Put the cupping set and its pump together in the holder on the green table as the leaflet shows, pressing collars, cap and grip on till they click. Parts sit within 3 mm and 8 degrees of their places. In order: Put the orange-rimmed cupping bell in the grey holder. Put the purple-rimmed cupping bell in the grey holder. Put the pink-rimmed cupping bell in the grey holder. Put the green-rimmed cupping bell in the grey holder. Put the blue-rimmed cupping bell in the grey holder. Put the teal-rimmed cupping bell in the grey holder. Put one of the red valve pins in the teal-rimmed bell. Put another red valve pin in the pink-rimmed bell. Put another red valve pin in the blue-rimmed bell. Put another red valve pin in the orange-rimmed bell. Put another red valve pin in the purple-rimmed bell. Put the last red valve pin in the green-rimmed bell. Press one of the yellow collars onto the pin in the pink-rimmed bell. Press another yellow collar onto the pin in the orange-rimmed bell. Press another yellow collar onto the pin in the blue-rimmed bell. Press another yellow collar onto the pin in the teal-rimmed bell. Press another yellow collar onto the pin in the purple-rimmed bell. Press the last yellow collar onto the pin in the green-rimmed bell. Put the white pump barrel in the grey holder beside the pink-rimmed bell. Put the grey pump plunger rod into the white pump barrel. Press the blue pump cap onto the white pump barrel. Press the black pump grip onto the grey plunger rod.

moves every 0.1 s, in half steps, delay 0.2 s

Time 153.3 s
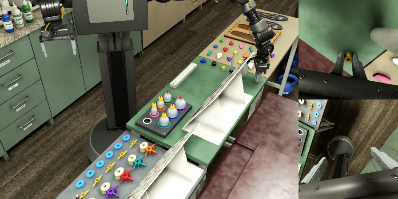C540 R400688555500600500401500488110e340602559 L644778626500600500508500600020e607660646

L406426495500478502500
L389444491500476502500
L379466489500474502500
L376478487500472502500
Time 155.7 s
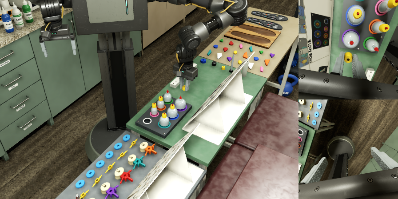C540 R399688555500600500401500488110e340602559 L535750570500600500420500560020e588656585

L500502500
hold
hold
L500516500
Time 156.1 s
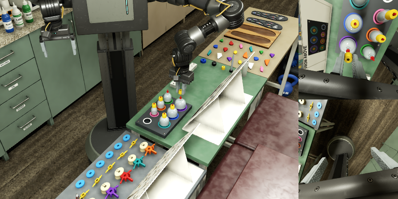C540 R400688555500600500401500488110e340602559 L532752568500600500418500557020e584657581

L502532502
L502538502
L502532500
L500530500
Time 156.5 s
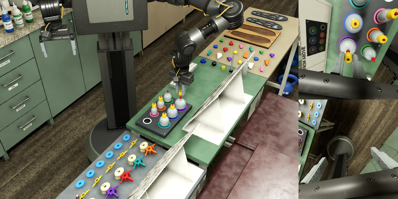C540 R399688555500600500401500488110e339602559 L532755568500600500418500557020e584659581

L500530502
L498526500
L500520500
L500512500
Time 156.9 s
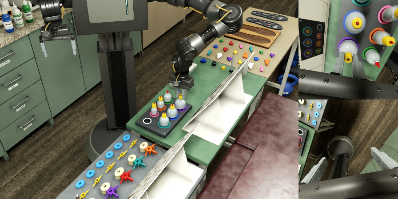C540 R399688555500600500401500488110e339602559 L532762568500600500418500557020e583664581

L500506500
L500498500
L500490500
L500488500
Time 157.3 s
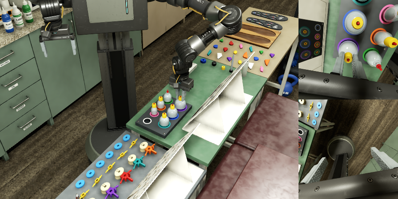C540 R399688555500600500401500488110e340602559 L532763568500600500418500557020e583664582

hold
hold
hold
hold
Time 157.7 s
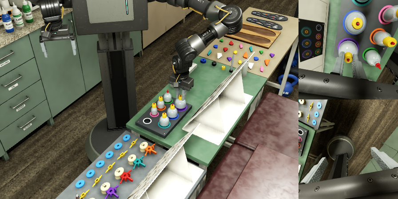C540 R399688555500600500401500488110e339602559 L532761568500600500418500557020e584664581

L500504500
L500508500
L500508500
L500506500500500500514
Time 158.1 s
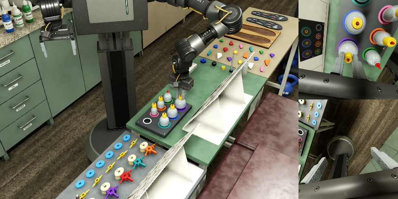C540 R399688555500600500401500488110e340602559 L532762568500600500418500557020e583664581

L500502500500500500513
hold
hold
L500496500
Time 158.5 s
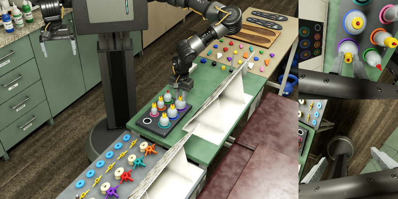C540 R399688555500600500401500488110e339602559 L532763568500600500418500557031e583665581

L502478500
L504456501500502500500
L524448508500512500500
L545454517500524500500e537458543
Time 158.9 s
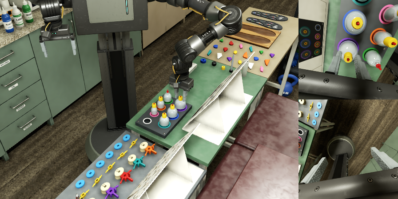C540 R399688555500600500401500488110e339602559 L532762568500600500418500557033e583664582

L567462524500534500500
L575466529500540500500
L571472527500538500500
L558478523500532500500
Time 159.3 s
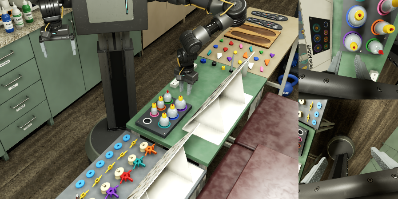C540 R399688555500600500401500488110e340602559 L539753570500600500426500567033e590656589

L536486512500520500500
hold
L502498500
hold
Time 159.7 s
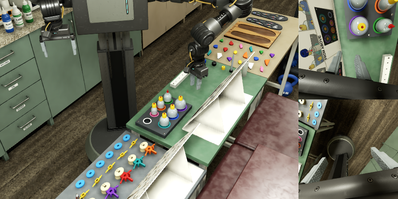C540 R400688555500600500401500488110e340602559 L550748574499600499441500581033e598653602

hold
B500500504
B500500516
B500500534
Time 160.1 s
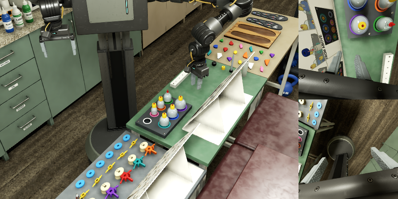C540 R399688555500600500401500488110e340602559 L550748574500600500442500581033e598653602

L502500502 B500500551
R506500499 B500500563
L505502503 B500500569
B500500570
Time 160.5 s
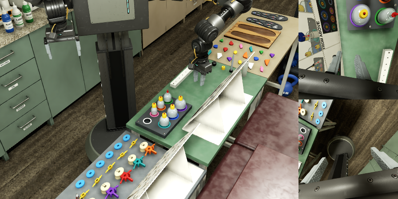C540 R407688552500600500402500480110e348602550 L556748583500600500435500576033e601653615

B500500564
B500500553
B499500540
L498498498 B499500522
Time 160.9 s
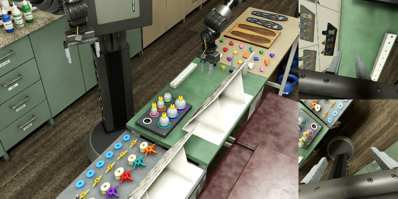C540 R428688546500600500408500461110e369602533 L568748606500600499422500563033e606653646

R496500501
L497498496
R496500499
hold
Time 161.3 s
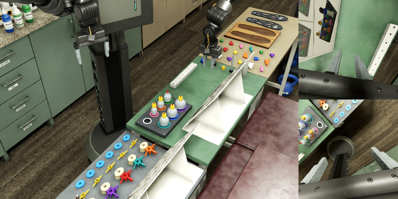C540 R436688545500600500411500454110e379602528 L571748616500600499417500556033e606653658

hold
hold
hold
hold
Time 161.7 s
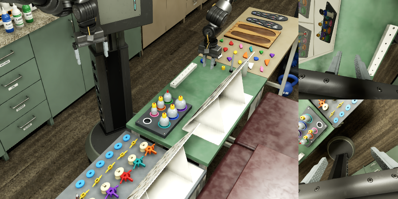C540 R436688545500600500411500455110e378602528 L571748615500600499417500556033e606653658

R495500497500502500500 L500498502500498500500
R478500489500510500500e475496508 L513498516500490500500
R458500480500522500500e448492518 L526498536500480500504
R437500472500532500500e425502522 L539512557500468500500
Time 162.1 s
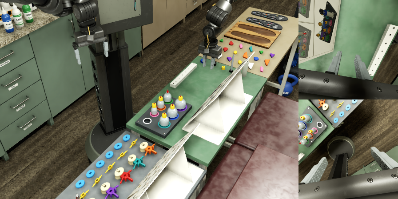C540 R435688545500600500411500455110e377602528 L571748615500600499417500556033e606653659

R426498465500536500500e414514522 L547526567500460500500
R419498460500538500500e411512528 L552538575500456500500
R423500460500538500500e418510531 L554540574500456500500
R434500464500534500500 L554542574500456500500
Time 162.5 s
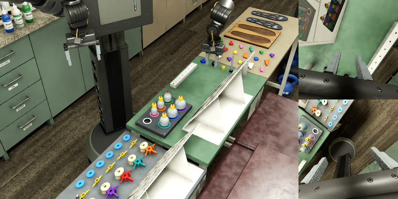C540 R425688540500600500404500471110e366603532 L577750624499600499409500541037e606654670

R445500472500528500500 L554540572500456498500
R467500483498518502500 L554540574500456498500
R485500492498508502500 L554540572500456500500
L556542574500456500500
